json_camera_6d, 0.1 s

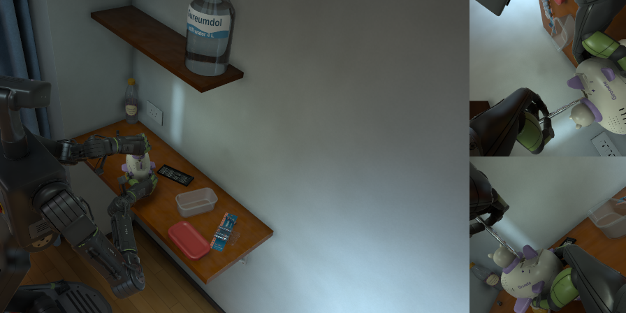R -383 72 1732, -33 -47 82, 94 -8 33, 73, tips 15 3 125, 21 93 125, 3 90 125, -12 85 121, -28 104 102. L -357 -62 1654, 15 -40 90, -95 -30 2, 0, tips 17 -40 105, 19 -56 107, 7 -46 62, -10 -44 56, -22 -42 50. Base. Camera 1271, 14 -77 -62
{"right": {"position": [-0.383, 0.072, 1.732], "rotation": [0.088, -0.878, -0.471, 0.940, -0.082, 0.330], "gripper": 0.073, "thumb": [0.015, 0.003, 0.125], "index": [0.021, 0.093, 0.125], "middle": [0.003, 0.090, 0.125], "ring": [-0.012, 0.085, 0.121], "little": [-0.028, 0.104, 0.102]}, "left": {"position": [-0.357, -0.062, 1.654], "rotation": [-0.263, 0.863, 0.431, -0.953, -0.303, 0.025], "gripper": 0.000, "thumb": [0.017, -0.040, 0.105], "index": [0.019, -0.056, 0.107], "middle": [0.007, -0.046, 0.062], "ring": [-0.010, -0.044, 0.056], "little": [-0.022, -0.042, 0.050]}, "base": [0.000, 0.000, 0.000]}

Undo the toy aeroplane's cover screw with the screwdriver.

{"right": {"position": [-0.384, 0.071, 1.733], "rotation": [0.084, -0.879, -0.470, 0.941, -0.085, 0.327], "gripper": 0.058, "thumb": [0.019, 0.057, 0.112], "index": [0.020, 0.056, 0.121], "middle": [0.005, 0.071, 0.122], "ring": [-0.012, 0.085, 0.121], "little": [-0.028, 0.105, 0.101]}, "left": {"position": [-0.354, -0.060, 1.654], "rotation": [-0.328, 0.815, 0.477, -0.791, -0.513, 0.332], "gripper": 0.000, "thumb": [0.021, -0.056, 0.096], "index": [0.025, -0.034, 0.088], "middle": [0.007, -0.046, 0.060], "ring": [-0.010, -0.045, 0.054], "little": [-0.022, -0.042, 0.049]}, "base": [0.000, 0.000, 0.000]}
